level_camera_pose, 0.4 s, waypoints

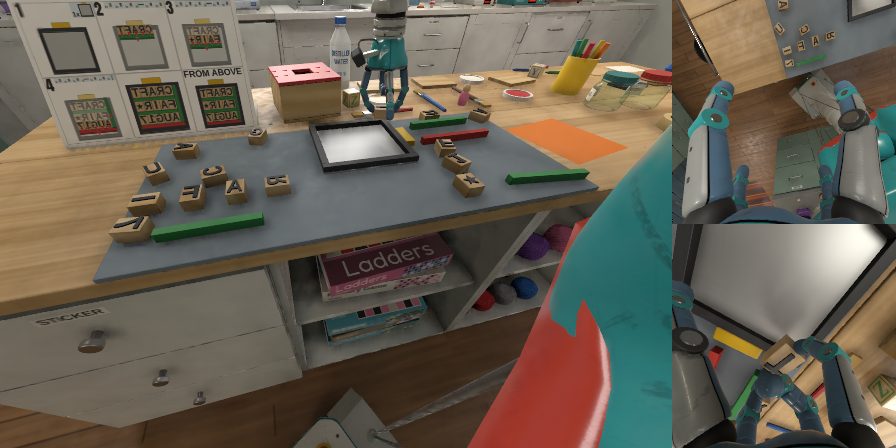R 106 206 583, 4 100 -1, 1 1 100, 68, tips 0 -98 105, 23 0 124, 0 -17 79, -26 0 127. L -321 -265 182, 0 100 -1, 74 0 67, 126, tips 0 73 123, 73 0 123, 0 -73 123, -73 0 123. Base. Head -42 45. Camera 274, 0 71 71, 100 0 0
R526551396504600499501501600068t500500500i500500500m500500500r500500500 L420434296500600499574500567126t500500500i500500500m500500500r500500500 B500500500 E500500

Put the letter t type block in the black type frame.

R523552397504600501477500597068t500501500i484500493r516500495
